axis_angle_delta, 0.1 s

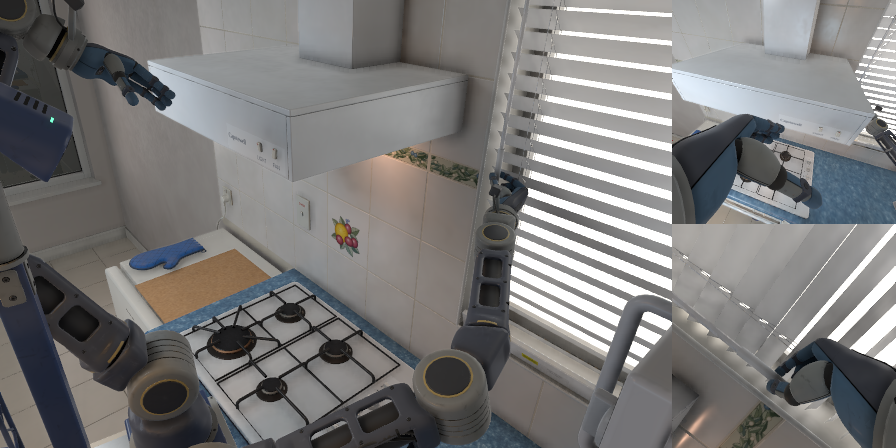R 940 99 648, 25 93 26, 96 -26 0, 0, tips 13 30 104, 13 49 105, 5 36 59, -8 34 52. L 285 260 859, 48 -59 -65, -67 -73 17, 81, tips 13 10 103, 18 -89 104, 3 -89 105, -11 -90 102. Camera 151 -556 1041, 45 76 -47, 86 -50 1

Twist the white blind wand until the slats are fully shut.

right position: -0.1 0.1 0.0; rotation: 0.00 0.00 -1.00 12.0; thumb: 0.3 2.6 -1.4; index: 0.6 -2.7 -1.5; middle: 0.0 0.0 -0.2; ring: 0.0 0.0 -0.2
left position: 0.0 0.0 0.0; rotation: 0.07 -1.00 -0.06 0.1
